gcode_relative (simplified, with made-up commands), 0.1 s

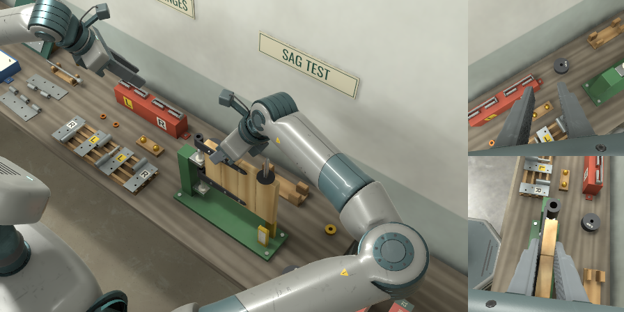R 537 -34 244, 0 53 -85, 100 0 0, 21. L 557 237 314, 52 -24 -82, -42 -91 0, 34. Base. Camera -53 -544 1196, 49 39 -78, 62 -79 -1

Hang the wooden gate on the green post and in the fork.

T1 G91 G1 X0.0 Y-0.4 Z-3.7 A0.0 B0.0 C0.0 S0.0
